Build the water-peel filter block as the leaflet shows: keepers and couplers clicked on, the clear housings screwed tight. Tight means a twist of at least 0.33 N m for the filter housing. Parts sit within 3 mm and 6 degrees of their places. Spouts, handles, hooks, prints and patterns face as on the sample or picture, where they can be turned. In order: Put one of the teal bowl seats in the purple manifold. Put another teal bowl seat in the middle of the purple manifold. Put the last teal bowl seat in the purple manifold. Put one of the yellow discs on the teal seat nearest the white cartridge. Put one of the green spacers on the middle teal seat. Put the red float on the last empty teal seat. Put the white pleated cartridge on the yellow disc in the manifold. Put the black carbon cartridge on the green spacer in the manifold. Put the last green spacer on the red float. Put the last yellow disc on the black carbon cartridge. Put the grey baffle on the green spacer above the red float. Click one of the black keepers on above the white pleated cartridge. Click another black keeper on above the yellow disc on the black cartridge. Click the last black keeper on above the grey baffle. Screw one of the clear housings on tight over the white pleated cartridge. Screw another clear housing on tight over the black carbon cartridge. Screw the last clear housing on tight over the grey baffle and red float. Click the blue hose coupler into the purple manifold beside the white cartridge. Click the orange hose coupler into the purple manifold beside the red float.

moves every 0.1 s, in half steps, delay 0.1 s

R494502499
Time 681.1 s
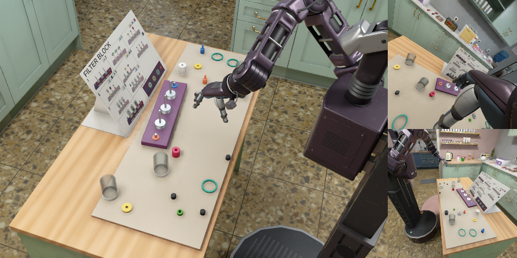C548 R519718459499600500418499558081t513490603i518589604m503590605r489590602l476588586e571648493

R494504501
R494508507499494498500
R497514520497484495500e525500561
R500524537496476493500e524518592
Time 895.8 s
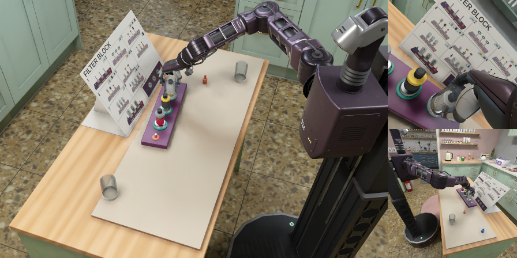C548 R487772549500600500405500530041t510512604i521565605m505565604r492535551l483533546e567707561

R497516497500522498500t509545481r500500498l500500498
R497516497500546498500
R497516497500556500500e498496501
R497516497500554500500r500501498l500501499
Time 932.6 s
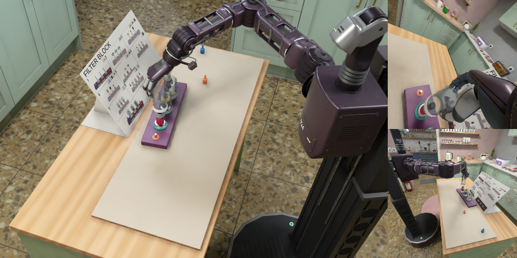C548 R479747511500600500409500458043t512511604i520568605m505567605r492536548l482535543e552697553

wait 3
R494508499
R492516498
R494524499e529504517
R496530499
R499540498
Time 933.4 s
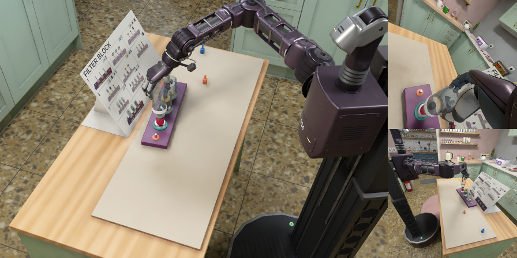C548 R479750511500600500409501458043t512511604i520568605m505567605r492536548l482535543e551697553

R499552498
R497556497
R497552497t499512499i500494500r500501499
R499544496
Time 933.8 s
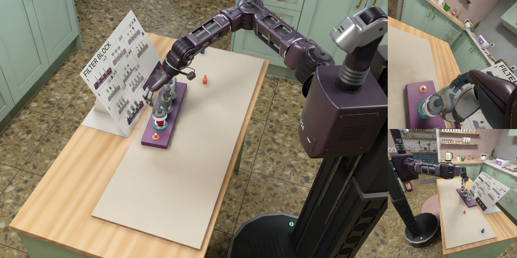C548 R479759511501600500409501458043t512511604i520568605m505567605r492536548l482535543e550700553

R499532496
R499524498
R497516497500504500500
R499512498500516500500
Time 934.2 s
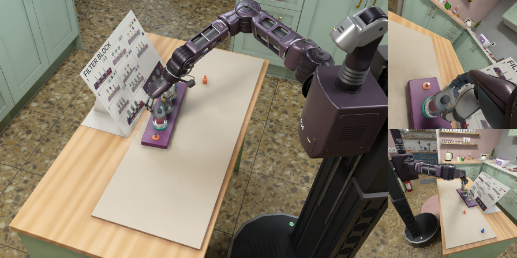C548 R479766511500600500409500458043t511511604i520567606m505567605r492536547l482535543e549702552

R499508498500528500500t502513498
R496506499500534500500
R496506499500534500500
R496506499500534498500
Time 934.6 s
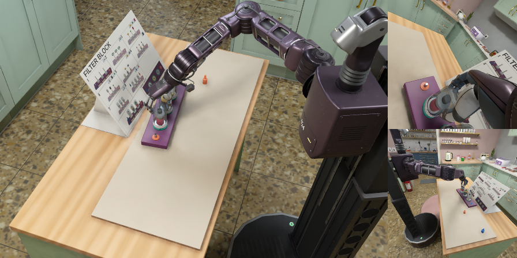C548 R479767511500600500403500474043t511510604i520566606m505565605r492536547l482535543e549703552

R494504499500536498500
R495504497500538500500
R495504497502534500500
R494504499502522500500
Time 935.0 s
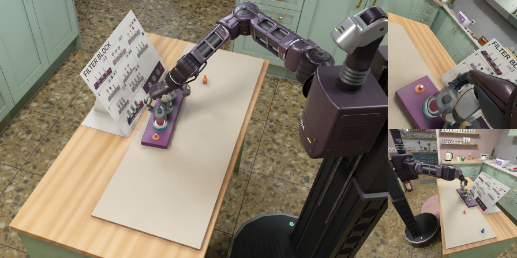C548 R479767511500600499400500500043t512510604i520566606m505565605r492536547l482535543e547703551

hold
hold
Rt502511500i500498500m500496499
R495500497500498498500t501504500i500499500m500499500
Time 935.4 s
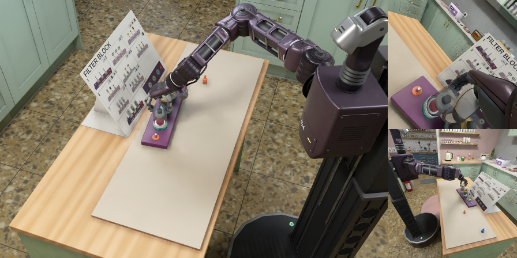C548 R479767511500600500400500509043t511510604i520566606m505565605r492536547l482535543e546704550

R489488495500494498500t500499500i500501500m500501500
R481480492500488500500t500497500i500503500m500503500e528486519
R477482474500486500500t500497500i500506500m500506500e518486512
R473492459500486500500t501500500i500506500m500507500r500498503l500499503e503492503
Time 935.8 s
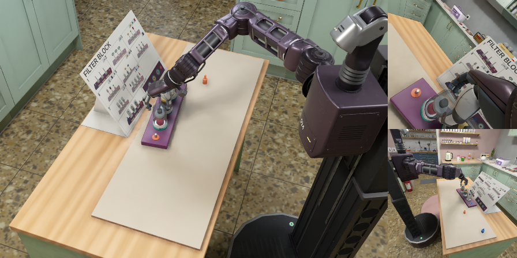C548 R477764510500600500400500504052t511502604i521568606m505567605r492536547l482535543e545702549

R460500460500486500500r500499503e497498497
R451504474500486500500t503506501r500498506l501498505e499494498
R451506497500486500500t502507501i499501500r500500504l500500503e507496506
R457504517500486500500r500500502l500500503e519498517
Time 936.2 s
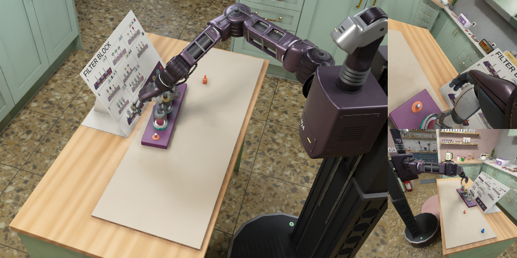C548 R470763503500600500400500494060t515500604i521572606m505573605r492534551l482533547e539701544

R470504534500484500500t496508500r500500502l500500501e531500528
R484506543500484500500t493506500l500500501
R507506543502486500500t491502499l500500501
R525506534502486500500t492498500r500500501
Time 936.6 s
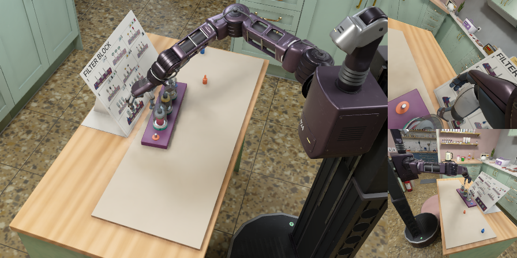C548 R465763510500600500401500483049t516512605i520573606m505573605r492534554l482533549e539701544

R541506520500490500500t493493500r500499502l501499501
R549506503t496490500
R544506479t500490500
R531506462t503490500
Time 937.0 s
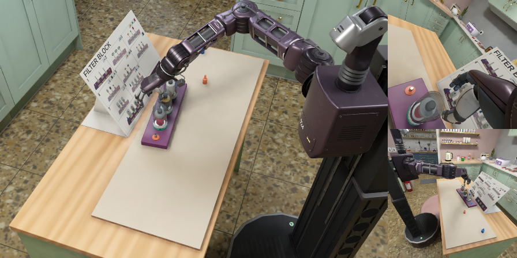C548 R473763514500600500402500478051t506509604i520573606m505573605r492533556l482533550e546701550

R511506451t506493500
R492506447t507497500
R471506456t507501501
R455506471t507504501
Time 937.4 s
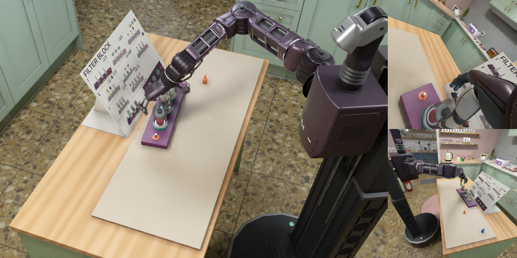C548 R475764504500600500403500478062t510498604i520573606m505573605r492533556l482533550e545701549

R450504495t504506501
R451506515t501508500
R465506535t497508500
R481506549t494508500
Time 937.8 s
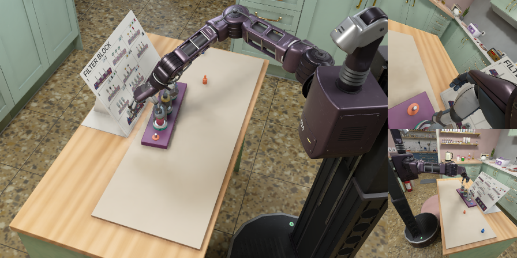C548 R466764504501600499402500478059t522502604i520573606m505573605r492533556l482533550e538701543

R503508550t492503500
R525508545t490499500
R541508526t489494500
R550508505t491488501
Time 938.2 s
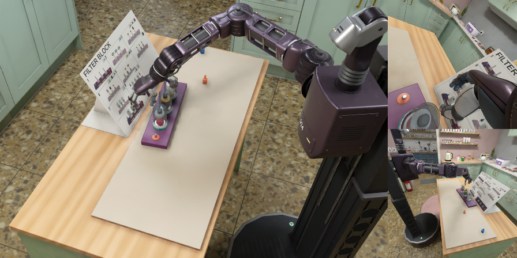C548 R468763513500600500402500478043t514517603i520573606m505573605r492533556l482533550e542702547

R548506480t496485501e555496537
R536506461t501487501
R514506450t505491500
R491506449t507496500
